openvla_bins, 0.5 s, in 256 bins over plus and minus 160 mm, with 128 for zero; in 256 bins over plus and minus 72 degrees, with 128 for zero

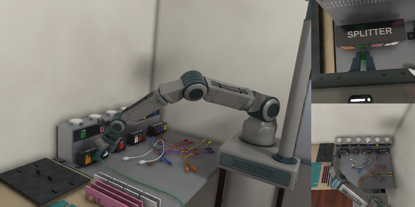R -266 249 1208, -49 75 45, 55 -13 82, 12. Camera 573, 8 -97 -22

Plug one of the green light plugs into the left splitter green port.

119 126 133 128 128 128 0
